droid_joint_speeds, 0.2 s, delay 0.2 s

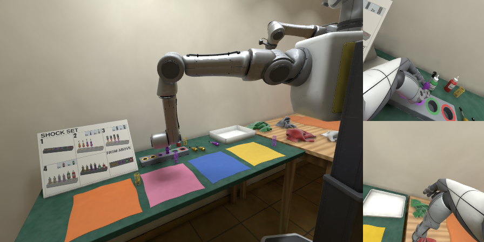R joints 106 41 -65 98 -104 94 -101, 561 31 498, 0 0 -100, 100 0 0, 104, tips 9 -10 133, 25 112 135, 7 113 135, -11 113 131. L joints 28 97 -102 99 106 48 63, 408 688 97, 66 -49 -57, -59 -81 1, 4, tips 16 -35 134, 17 -63 135, 7 -49 68, -12 -46 60. Torso joints 793. Base. Camera -537 626 482, 97 -4 -25, -6 -100 -6

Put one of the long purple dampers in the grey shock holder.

[0.00, 0.00, 0.00, 0.00, 0.00, 0.00, 0.00, 0.00, 0.000, 0.000, 0.000, 0.000, 0.000, 0.000, 0.000, 0.000, 0.000, 0.000, 0.000, 0.000, -0.04, -0.10, 0.00, -0.09, 0.00, 0.04, 0.01, 1.00, 0.000, 0.000, 0.000, 0.000, 0.000, 0.000, 0.000, 0.000, 0.000, 0.000, 0.000, 0.000, 0.000, 0.000, 0.000, 0.00]
